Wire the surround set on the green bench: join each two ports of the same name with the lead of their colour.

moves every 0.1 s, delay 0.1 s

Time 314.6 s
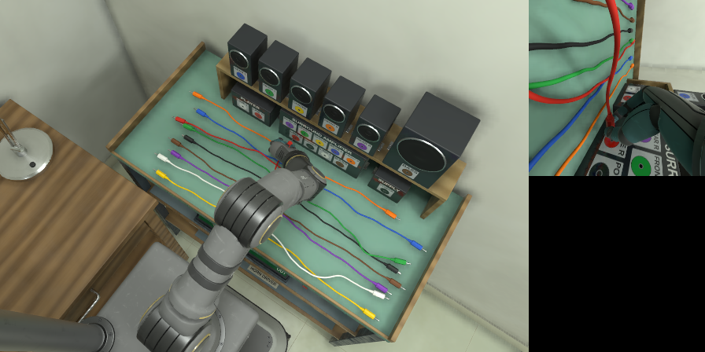C568 R517760376533573560415495552002t511529604i513550606m506538554e495663299

R505501504
R505501505
Ri501493497m500500501
Rt500507498i501491497
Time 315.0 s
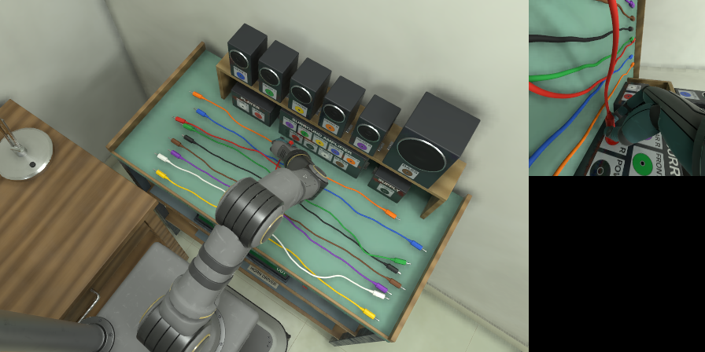C568 R518760377533573560415495552002t512529604i513550606m506538554e495663300

Rt500509498i502490497m500500499
Rt499510497i502490497
Rt499512496i502488496
Rt500513495i502487495
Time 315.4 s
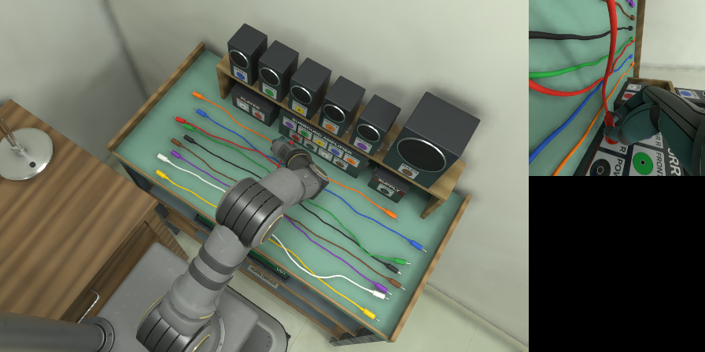C568 R518760377533573560415495552002t513529604i514549605m506538554e495664300

R502500502
R500500500
R499500498
R498499497
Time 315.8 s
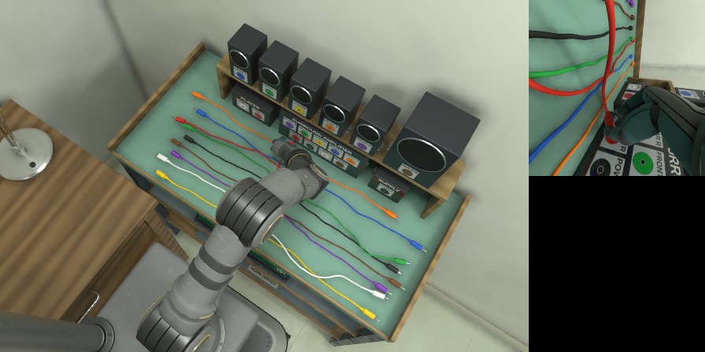C568 R518760377533573560415495552001t512529604i515549605m506538553e495664300

R497499496t500512496i501488495
Rt501508498i500492497
Rt502505499i500495498
R500500499m500500501
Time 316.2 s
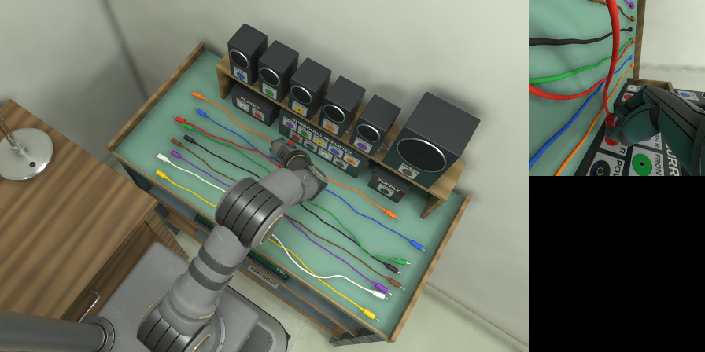C568 R517760376533573560415495552001t510529604i514549605m506538553e495663299

hold
hold
R502500502
R504501503
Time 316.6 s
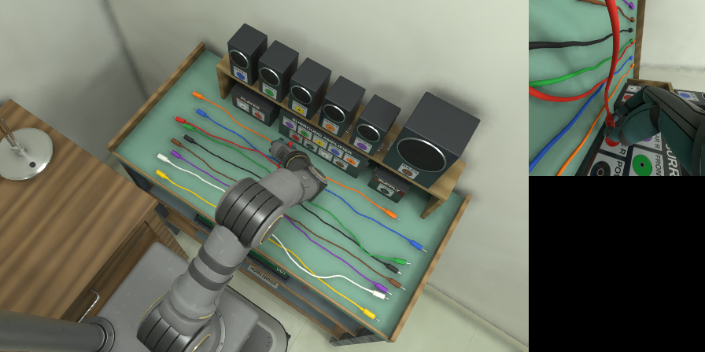C568 R517760376533573560415495552003t511528604i514549605m506538554e495663299

R505501505
R505501505
R504500504
Rt500507498i500494498m500500501
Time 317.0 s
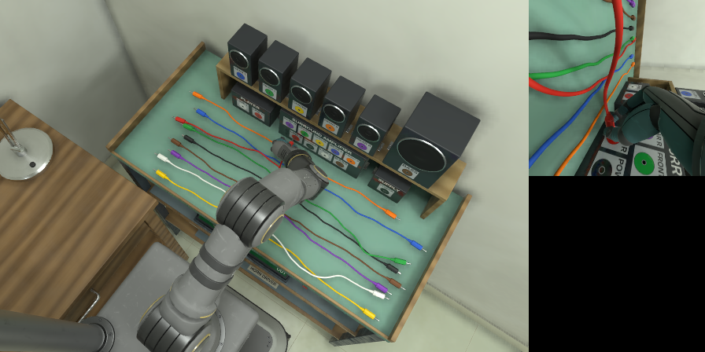C568 R518760377533573560415495552002t512528604i514549605m506538554e495664300

Rt500509498i501493498
Rt500510497i501491497m500500499
Rt500511497i502490497
Rt500512496i502489496
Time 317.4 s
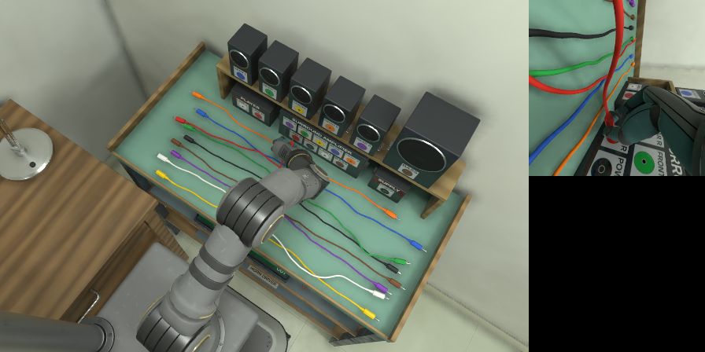C568 R518760377533573560415495552002t513529604i514549605m506538554e496664300

Rt500514495i502487495
R501500501
R499500499
R498499497
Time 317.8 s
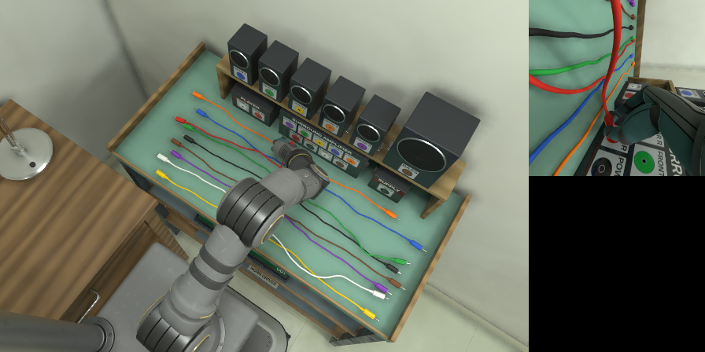C568 R518760377533573560415495552001t512529604i515549605m506538553e496664300

R497499496
Rt502511496i501490496
Rt502507498i500494498
Rt502505499i499495499
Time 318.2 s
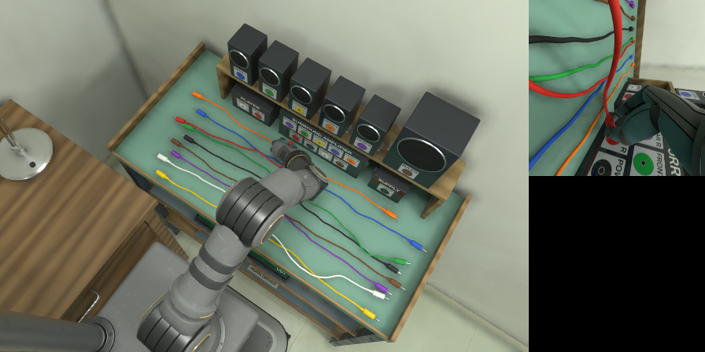C568 R518760376533573560415495552001t510529604i514549605m506538553e495663300

Ri500495499m500500501
Ri501494498
hold
hold
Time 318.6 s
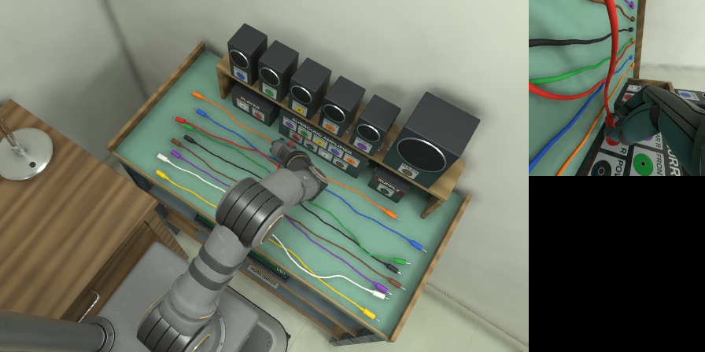C568 R517760376533573560415495552002t511529604i513550606m506538554e495663300

R501500501
R503500502
R504499504
R505499505
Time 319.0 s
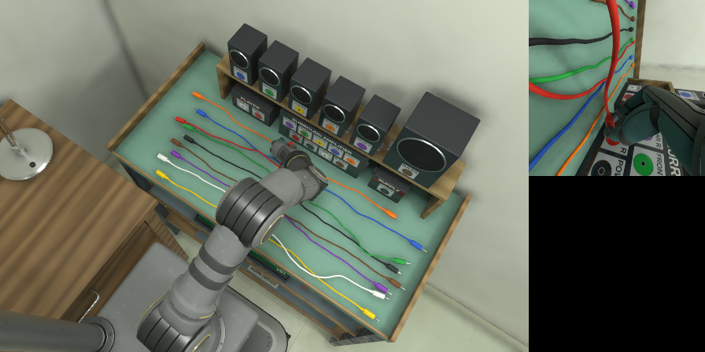C568 R518760376533573560415495552002t511528604i514549605m506538554e495663300

R504499505
hold
Rt500508497i500494498
Rt500510497i500492498
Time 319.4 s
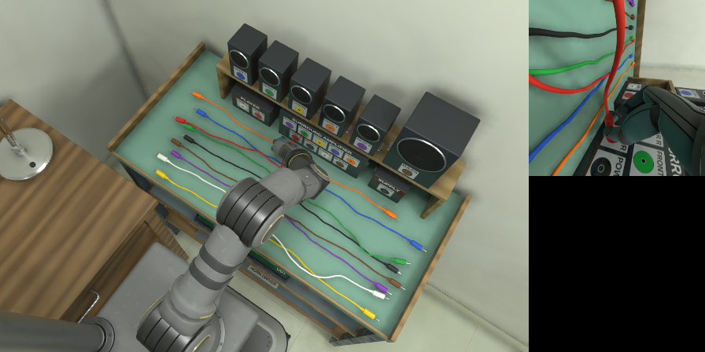C568 R518760377533573560415495552003t512528605i514549605m506538554e496664300

Rt500511496i501491497m500500499
Rt500512496i501489496
Rt500513495i502487495
R502500501
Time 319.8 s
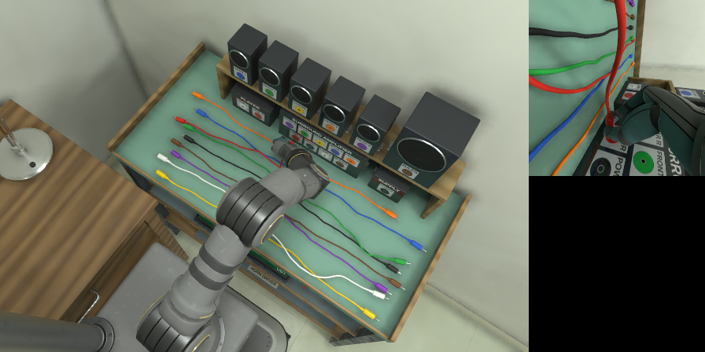C568 R518760377533573560415495552002t513529604i513549605m506538553e495664300

R501500500
R499500498
R498499497
R498499496
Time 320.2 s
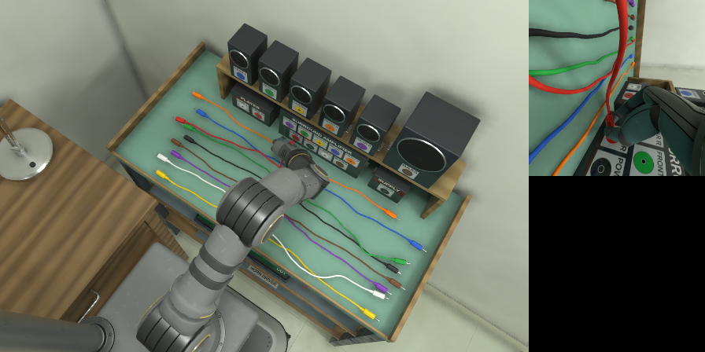C568 R518760377533573560415495552002t512529604i513549605m506538553e495664300

R498499497t502510497i502491497m500500499
Rt502506499i501495499
Rm500500501
Rt501506499
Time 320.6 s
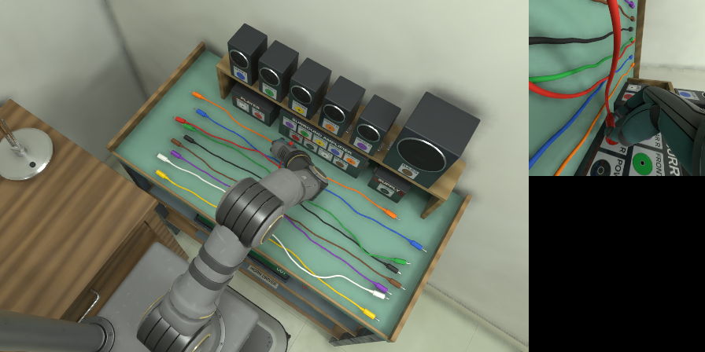C568 R518760376533573560415495552002t511529604i514549605m506538553e495663300

hold
hold
R498498495
R496496491
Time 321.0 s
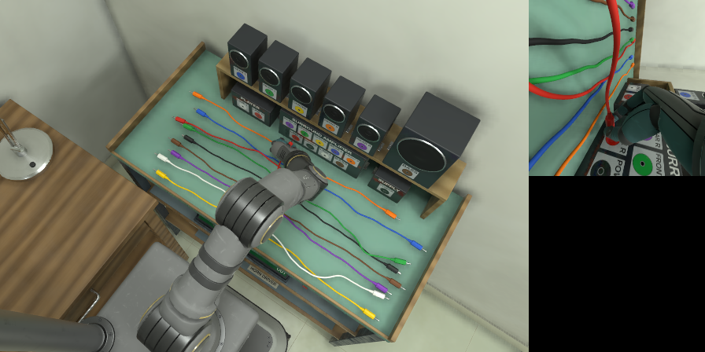C568 R517760376533573560415495552002t512529604i514550606m506538554e495663300

R493491486
R492486483
R492485483
R494485482500501500500
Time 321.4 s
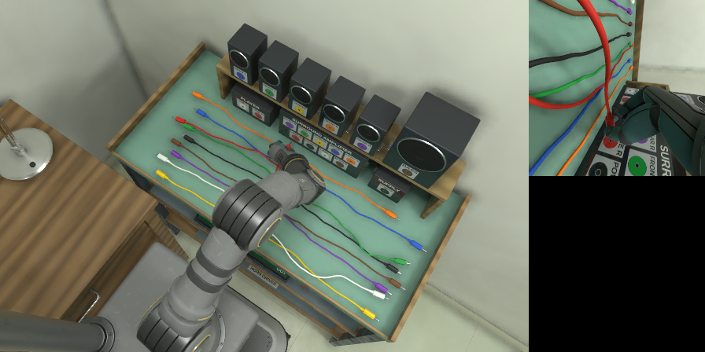C568 R516758373533573560415495552002t512529604i514550606m506538554e494660297

R496483477500504500500
R499480469500507500500
R505479459500513500500
R512480451500518500500i501493497m500500501
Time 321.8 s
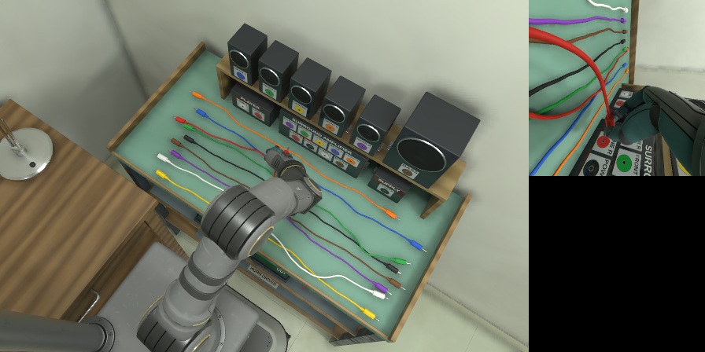C568 R514753366535573559417495555002t512529604i514550606m506538554e491654292

R517482446500522500500t501508498i501491497
R521483443500524500500t501509497i501490497m500500499
R523483444499525500500t501511496i501489496
R525484446499525500500t501509497i501491497
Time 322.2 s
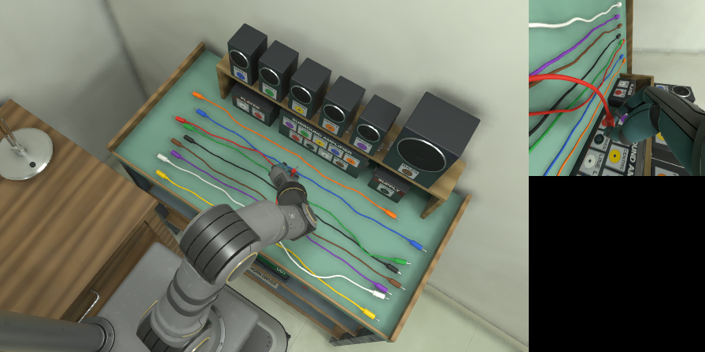C568 R519746349547572551430495572002t511529604i513549605m506538554e485645282

R529486453500525500500t502510496i502489496
R535489459500525500500t502509497i502491497
R540493465500525500500t501506498i501495498
R542498467500525500500m500500501
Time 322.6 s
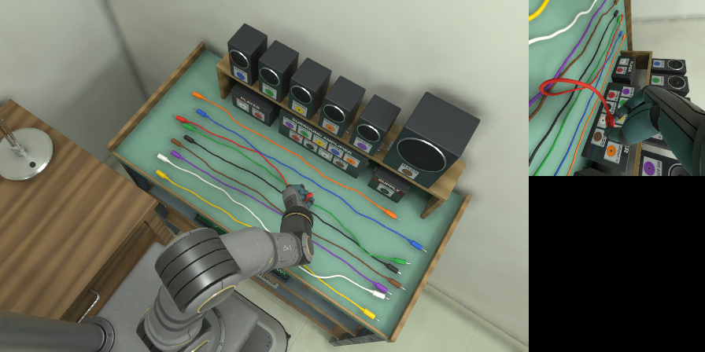C568 R528742333559572536453495588002t512529604i513549605m506538553e479641273

R541504466500525500500
R541509466500525500500
R545515470499525499500
R550519476499526499500i501493498
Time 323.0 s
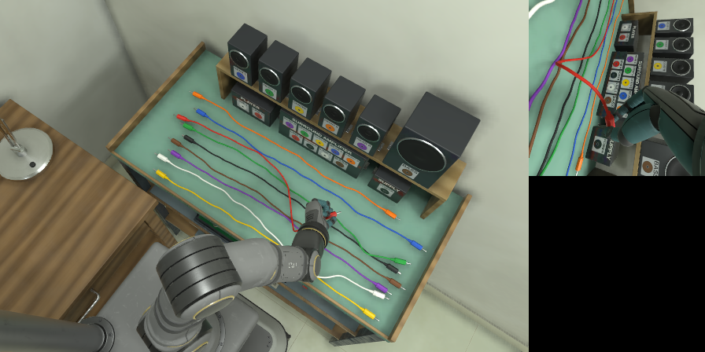C568 R541742322566573519478495597002t512529604i513550605m506538554e481641272

R556522483499526499500t501508498i501492498
R559523487500526499500t501509498i501490497m500500499
R560523490500525499500t501510497i502489496
R560524491500525499500t501512496i502488495
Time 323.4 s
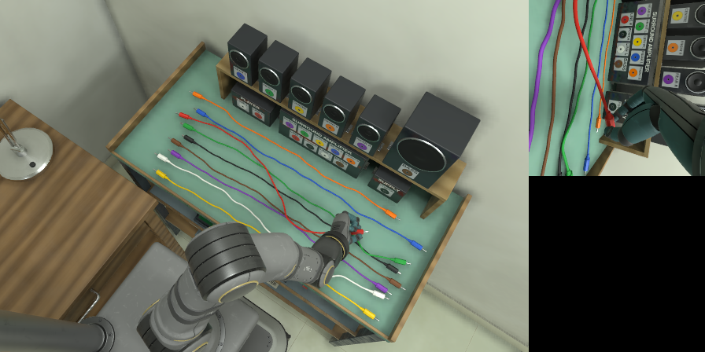C568 R558749314569572499506495600002t512529604i513549605m506538554e489646278

R560524492500525499500t501513496i502487495
R558524493500524500500
R549524494500522500500
R537524496500519499500
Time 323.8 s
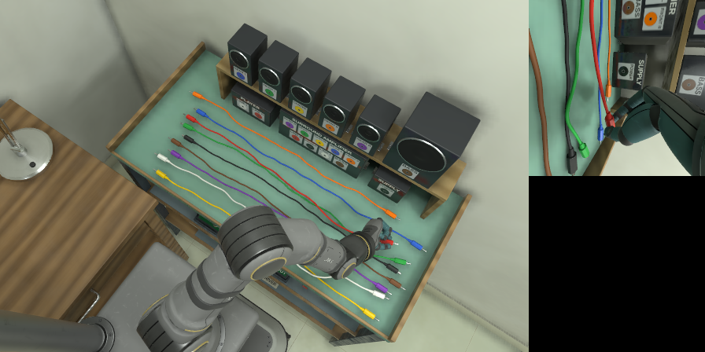C568 R577756310567572480533495594002t511529604i513549605m506538553e498655286

R522521499500514499500
R511515501500510499500
R504509502
Rt502509497i502491497
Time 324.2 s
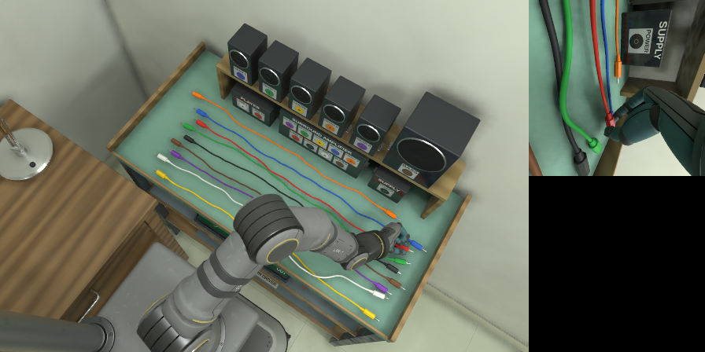C568 R586763309562572469549495587001t511529604i513549605m506538553e502664294

Rt501505498i501494498
hold
Rm500500501
hold
